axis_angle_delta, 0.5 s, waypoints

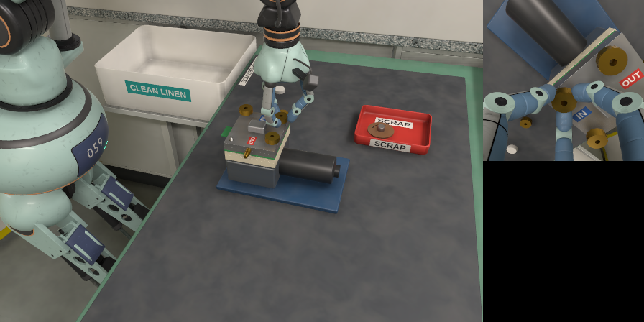R 490 -16 135, 0 0 -100, -98 -17 0, 19, tips 0 -17 147, 16 9 146, -14 9 146. Base. Camera 595 -674 603, -21 73 -66, 97 23 -6

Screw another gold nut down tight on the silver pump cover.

position: -0.1 -0.1 0.5; rotation: 0.00 0.00 1.00 8.0; gripper: 1.9; thumb: 0.0 -0.2 0.0; index: 0.1 0.1 0.0; middle: -0.1 0.1 0.0
base: -0.1 0.0 0.0
